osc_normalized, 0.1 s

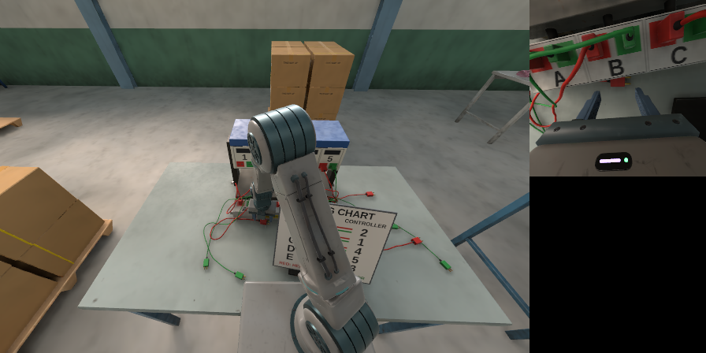R 444 166 63, 10 -1 -100, -12 -99 0, 62. Base. Camera 6 152 766, 71 1 -70, 1 -100 0

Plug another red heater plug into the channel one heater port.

[-0.003, -0.004, -0.006, -0.007, -0.002, -0.001, -0.14, 0.000, 0.000, 0.000]
